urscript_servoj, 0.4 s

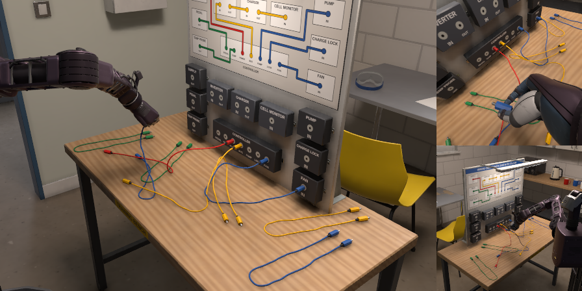R joints 48 109 -73 116 54 -46 159, 365 -514 1002, 72 18 -67, -23 -85 -47, 4, tips 15 27 104, 13 49 105, 6 37 53, -8 36 47, -18 35 43. Torso joints 711. Base. Camera -901 -969 1568, 88 15 -45, 17 -98 0
servoj([0.8320, 1.8955, -1.2750, 2.0215, 0.9444, -0.7949, 2.7689])
rq_move(244)
set_thumb([0.015, 0.027, 0.104])
set_index([0.013, 0.049, 0.105])
set_middle([0.006, 0.037, 0.053])
set_ring([-0.008, 0.036, 0.047])
set_little([-0.018, 0.035, 0.043])
set_torso([0.711])
set_base([0.000, 0.000, 0.0000])

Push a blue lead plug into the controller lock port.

servoj([0.8315, 1.8957, -1.2764, 2.0187, 0.9462, -0.7906, 2.7667])
rq_move(255)
set_thumb([0.016, 0.036, 0.101])
set_index([0.015, 0.039, 0.101])
set_ring([-0.009, 0.036, 0.047])
set_base([0.069, -0.027, -0.1794])
